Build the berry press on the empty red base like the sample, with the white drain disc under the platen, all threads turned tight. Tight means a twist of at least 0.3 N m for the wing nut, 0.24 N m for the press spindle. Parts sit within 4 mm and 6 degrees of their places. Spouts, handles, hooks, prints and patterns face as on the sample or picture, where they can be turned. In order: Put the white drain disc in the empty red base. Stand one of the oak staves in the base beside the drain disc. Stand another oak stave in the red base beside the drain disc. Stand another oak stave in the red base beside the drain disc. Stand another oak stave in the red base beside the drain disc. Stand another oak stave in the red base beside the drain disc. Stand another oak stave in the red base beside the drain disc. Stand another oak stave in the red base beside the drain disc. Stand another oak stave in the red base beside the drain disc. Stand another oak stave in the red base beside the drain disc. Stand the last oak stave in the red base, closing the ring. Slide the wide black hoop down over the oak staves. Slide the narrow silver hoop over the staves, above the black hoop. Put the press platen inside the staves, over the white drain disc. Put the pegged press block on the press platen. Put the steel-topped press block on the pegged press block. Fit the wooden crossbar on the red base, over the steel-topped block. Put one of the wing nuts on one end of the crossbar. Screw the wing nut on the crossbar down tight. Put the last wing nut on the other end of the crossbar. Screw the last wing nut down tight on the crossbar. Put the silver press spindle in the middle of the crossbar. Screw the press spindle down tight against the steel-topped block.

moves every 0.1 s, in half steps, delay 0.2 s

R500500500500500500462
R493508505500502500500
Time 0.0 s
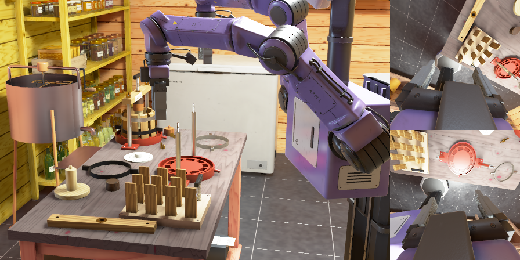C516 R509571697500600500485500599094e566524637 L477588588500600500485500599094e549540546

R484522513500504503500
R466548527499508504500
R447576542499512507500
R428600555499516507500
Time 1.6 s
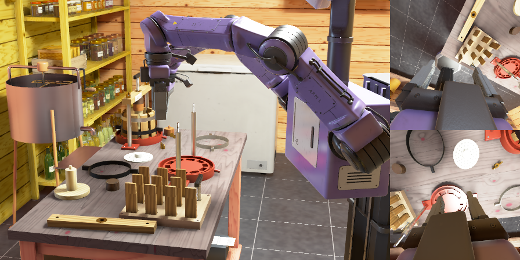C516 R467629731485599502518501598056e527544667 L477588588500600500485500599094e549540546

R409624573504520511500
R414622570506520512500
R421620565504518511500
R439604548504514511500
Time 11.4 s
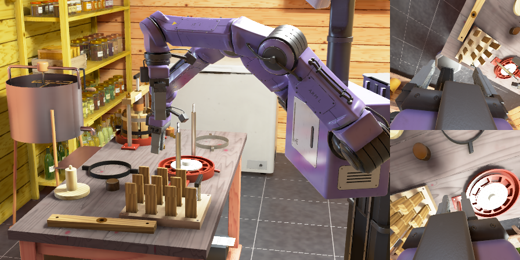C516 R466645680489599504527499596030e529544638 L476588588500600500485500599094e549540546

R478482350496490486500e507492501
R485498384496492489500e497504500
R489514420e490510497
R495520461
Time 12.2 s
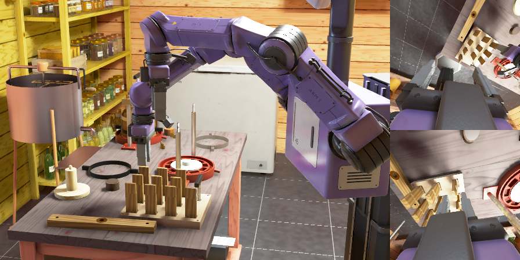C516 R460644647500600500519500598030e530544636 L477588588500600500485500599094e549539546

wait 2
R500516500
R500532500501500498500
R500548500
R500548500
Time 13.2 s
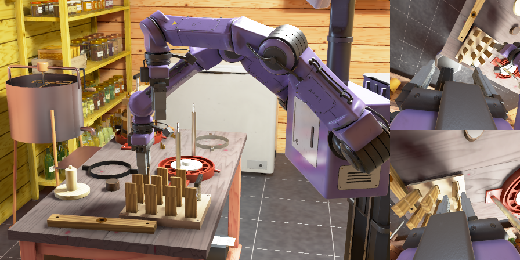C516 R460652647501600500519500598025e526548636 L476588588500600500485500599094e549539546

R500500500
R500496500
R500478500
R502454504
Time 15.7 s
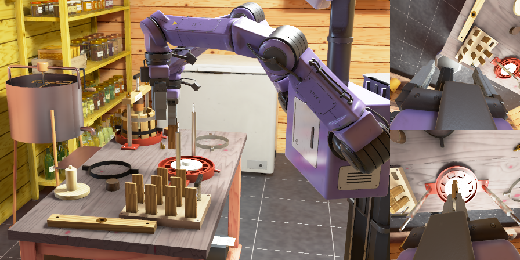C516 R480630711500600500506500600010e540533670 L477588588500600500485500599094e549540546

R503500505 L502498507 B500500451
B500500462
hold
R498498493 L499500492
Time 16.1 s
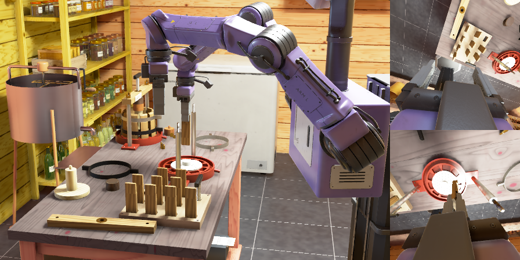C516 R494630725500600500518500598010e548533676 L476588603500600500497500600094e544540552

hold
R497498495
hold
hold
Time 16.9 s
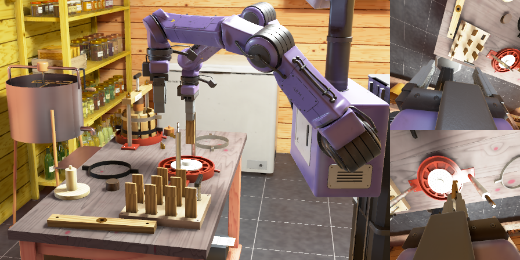C516 R496630727500600500519500598010e550533678 L476588605500600500498500600094e543540554

R500532500
R500558500
R498574499
R501572498
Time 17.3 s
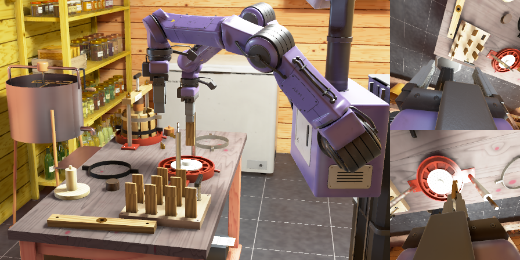C516 R495633727500600500519500598010e549534679 L476588605500600500498500600094e543540554

R501558498
R501534498
hold
hold
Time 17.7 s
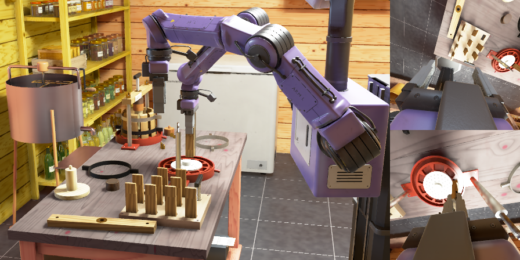C516 R495644727500600500519500598010e545538682 L476588605500600500498500600094e543540554

hold
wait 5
R500502500501498498500
R500506503
R500510503501498496500
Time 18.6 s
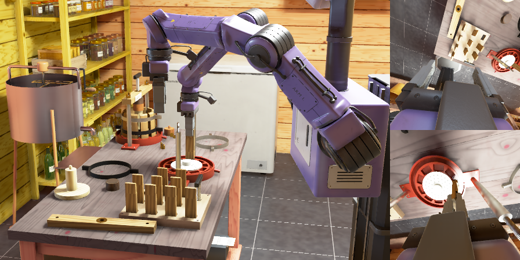C516 R495645727500600500519500598010e545538682 L476588605500600500498500600094e543540554

R500514503
R500514500
R500514500
R500514500
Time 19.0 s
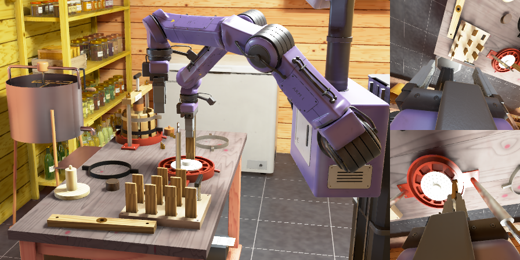C516 R495647727502600500518499598010e543539682 L476588605500600500498500600094e543540554

R500514500
R500514500
hold
hold
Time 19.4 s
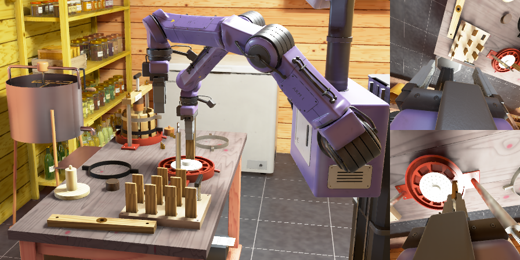C516 R495649727502600500518499598010e542541683 L476588605500600500498500600094e543540554

hold
R500502500500500500517
hold
hold
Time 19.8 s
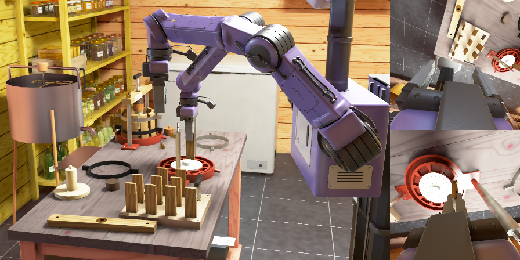C516 R495649727502600500518499598011e542541683 L476588605500600500498500600094e543540554

hold
R501492498
R501476498
R497452495
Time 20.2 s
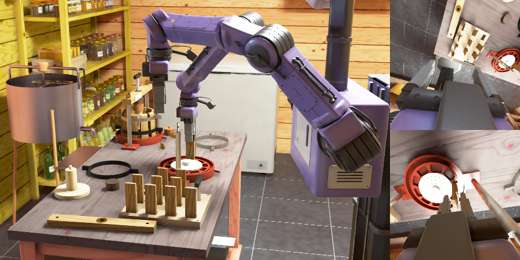C516 R495650727502600500518499598027e542541683 L476588605500600500498500600094e543540554

R487422477
R473408453
R451422413
R435452382500500500503
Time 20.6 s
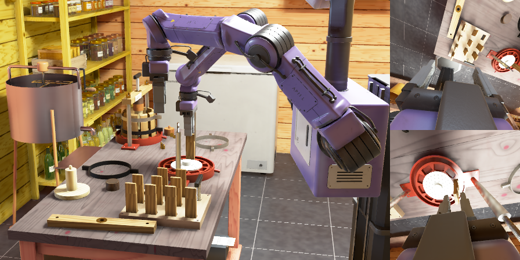C516 R494642725502600500518499598027e544538681 L476588605500600500498500600094e543540554

R422484360e478502419
R423504352e472510416
R432514344499500502500
R446516340
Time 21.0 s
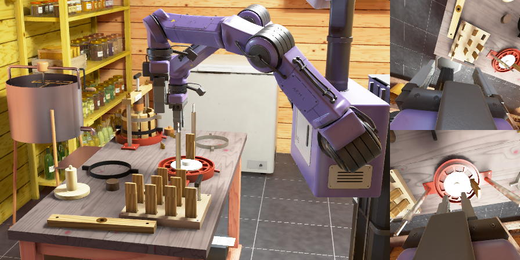C516 R484634707501600501518499598030e545535670 L476588605500600500498500600094e543540554

R462516335
R475516332
R488516332
R498518335499500502500e516500441
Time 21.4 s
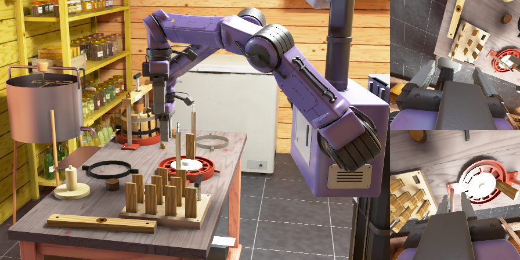C516 R474636678501600501518499598030e541537653 L476588605500600500498500600094e543540554

R504520343e514496466
R507524363e507498485
R505532400e495504493
R503534438e489510501
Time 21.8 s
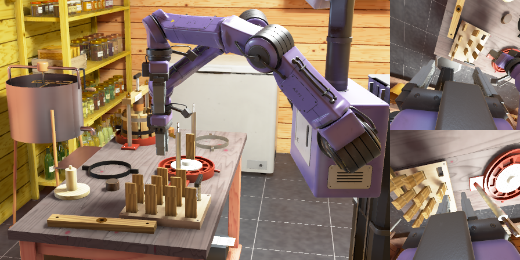C516 R474639654500600501519499598030e543537645 L476588605500600500498500600094e543540554

R501526473
R500514490
hold
hold
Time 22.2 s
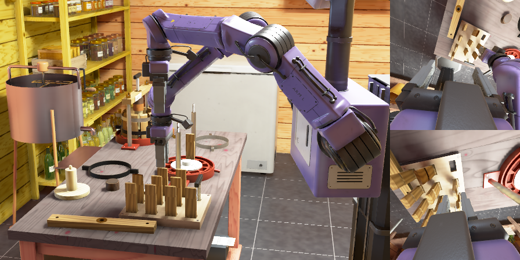C516 R475644644500600501519499598030e542539644 L476588605500600500498500600094e543540554

hold
hold
hold
hold
R499516502
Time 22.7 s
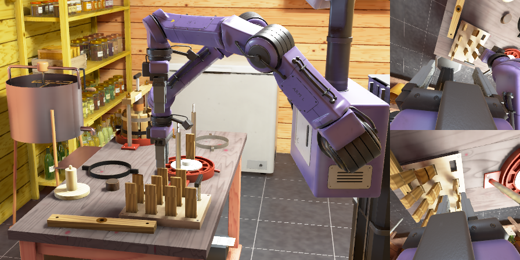C516 R475644644500600500518500598030e541539645 L476588605500600500498500600094e543540554

R500532503
R500546503499502502500
R499546504
R499534502
R500518503500500500470
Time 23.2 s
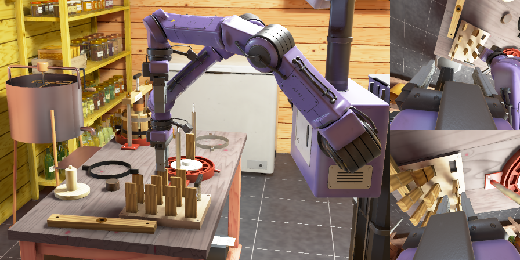C516 R475648644500600500519500598030e540540645 L476588605500600500498500600094e543540554

hold
R500500500
hold
R500496500
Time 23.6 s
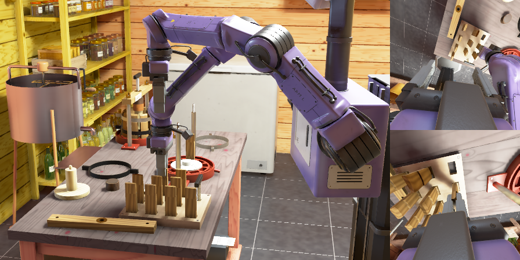C516 R474653645500600500519500598010e538542645 L476588605500600500498500600094e543540554

R500480500
R500458503
R497432520500496500500
R493418548500490500500
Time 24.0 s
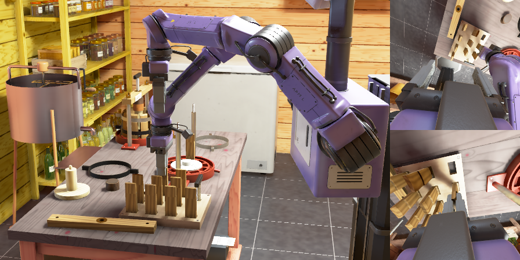C516 R474651645500600500519500598010e538542645 L476588605500600500498500600094e543540554

R485430593500480500500
R478452631501472498500
R477474655501466498500
R481484666501464498500
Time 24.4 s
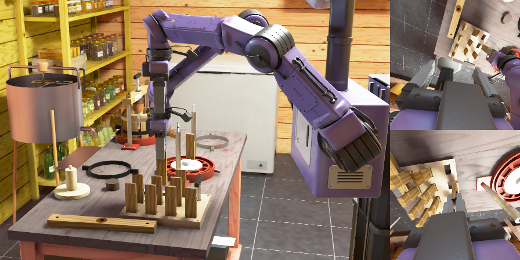C516 R473639653499600500513500599010e542537650 L477588604500600500498500600094e543540554

R494486669500464500500
R508486667502464501500
R526484664502464501500
R539486661502464501500
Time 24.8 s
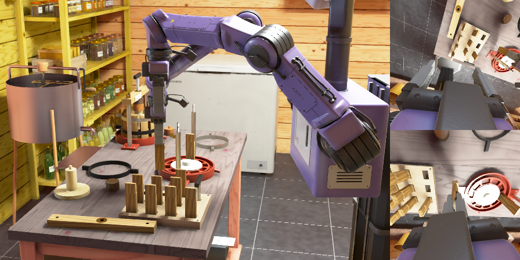C516 R471636683500600499490501599010e541538671 L476588605500600500498500600094e543540554

R554490657500464500500
R560500652501464498500
R560522637501468498500
R553544616503472500500
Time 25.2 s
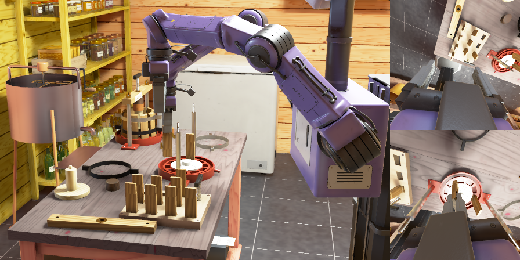C516 R477634706500600499472501596010e546538683 L476588605500600500498500600094e543540554

R538556578502482501500
R519556543502490501500
R506538515
hold
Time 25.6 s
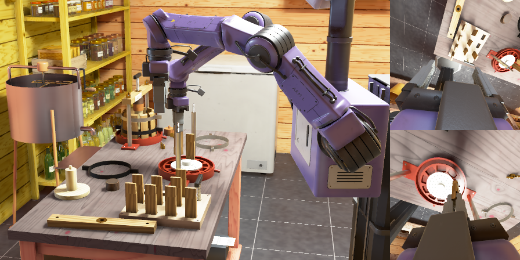C516 R485641724500600500458500591010e551541695 L476588605500600500498500600094e543540554

hold
R501500498
hold
hold
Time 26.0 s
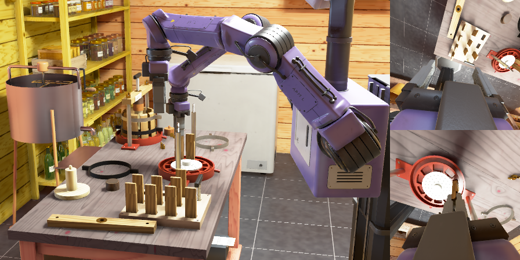C516 R485645725500600500457500590010e549543697 L476588605500600500498500600094e543540554

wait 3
R500502500
R498506499
R498512499
R498514499
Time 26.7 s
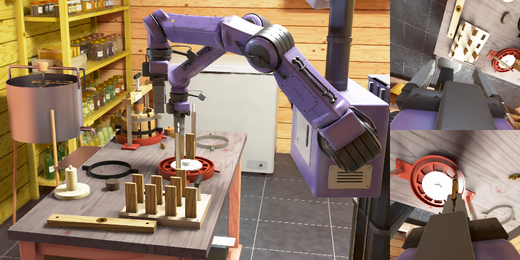C516 R485645725500600500458500591010e550543697 L476588605500600500498500600094e543540554

R498514499
R500514500
R500514500
R500514500
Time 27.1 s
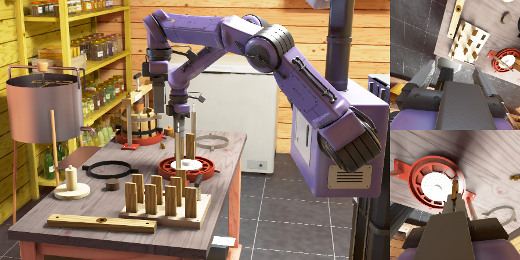C516 R485647725500600500458500591010e549544697 L476588605500600500498500600094e543540554

R500512500
hold
hold
R501502498
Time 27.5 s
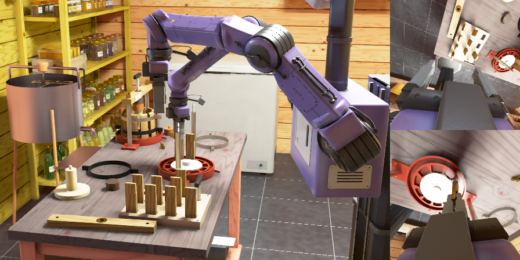C516 R485650725500600500458500591010e548545698 L476588605500600500498500600094e543540554

hold
R500502500501500498500
hold
R500502500
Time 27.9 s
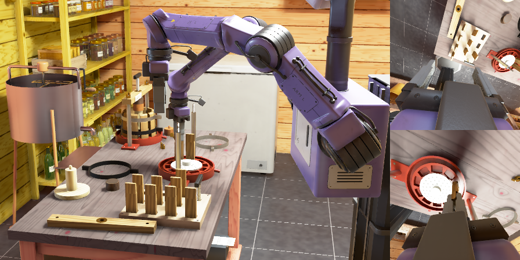C516 R485650725500600500458499591010e548545698 L476588605500600500498500600094e543540554

R500502500500500500517
hold
hold
hold
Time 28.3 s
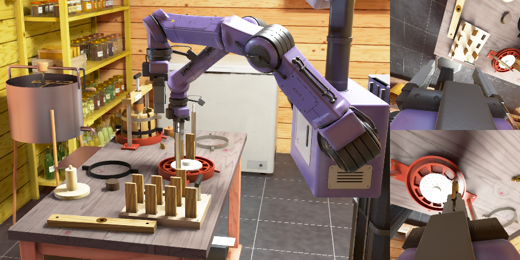C516 R485650725500600501458499591012e547545698 L476588605500600500498500600094e543540554

R501498498
R501482498
R501462498
R506432487500504500500
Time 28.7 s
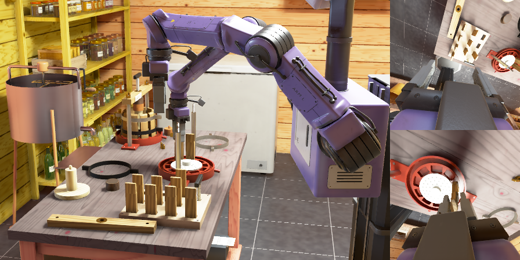C516 R485650725500600500458500591027e547546698 L476588605500600500498500600094e543540554

R513410464500508500500
R527414424500516500500
R539438386500524500503
R549470358500532500500
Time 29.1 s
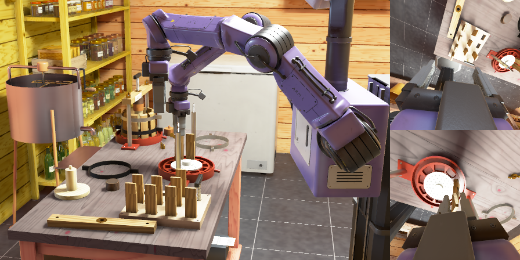C516 R486639722500600500460500592027e553538693 L476588605500600500498500600094e543540554

R550496343498534499500
R544510338498536499500
R533516335498536499500
R518516333498536499500
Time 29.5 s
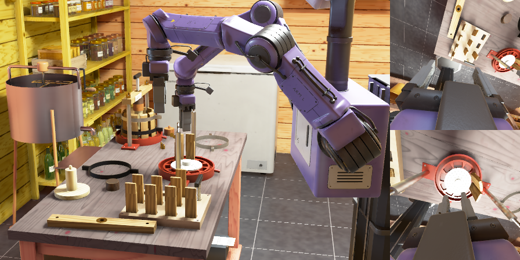C516 R492634703499600501473499596030e558530682 L476588605500600500498500600094e543540554

R503516332498536499500
R488518332498534499500
R476520333498534499500
R469522340497532500500
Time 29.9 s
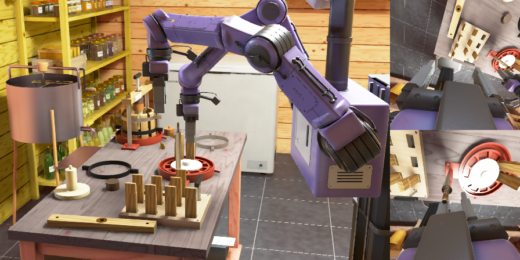C516 R496636677500600501493499600030e559526665 L476588605500600500498500600094e543540554

R467526351497530500500
R474532385497524500500e467526448
R482538422497516500500e468524472
R491532460e475516493
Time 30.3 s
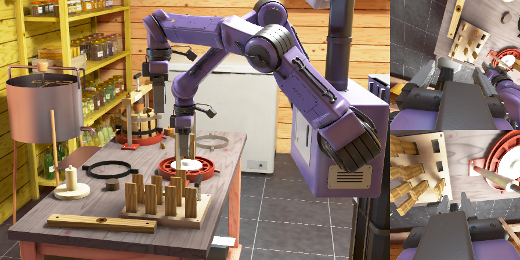C516 R492639651500600501512499599030e555529649 L476588605500600500498500600094e543540554

R495520483e486508499
hold
hold
hold
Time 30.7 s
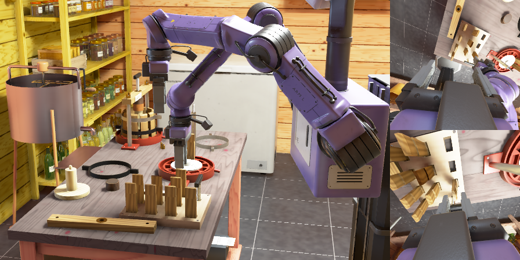C516 R489644642500600500519500598030e551532645 L476588605500600500498500600094e543540554

hold
hold
hold
hold
R500516500
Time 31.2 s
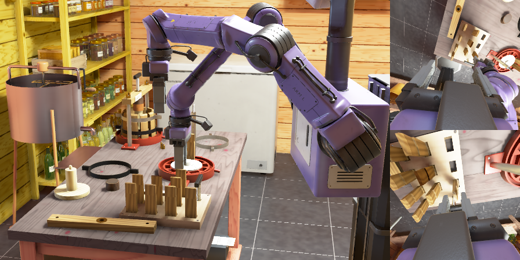C516 R489644641500600500519500598030e550532645 L476588605500600500498500600094e543540554

R502534501
R502548501
R502548501
R502534501
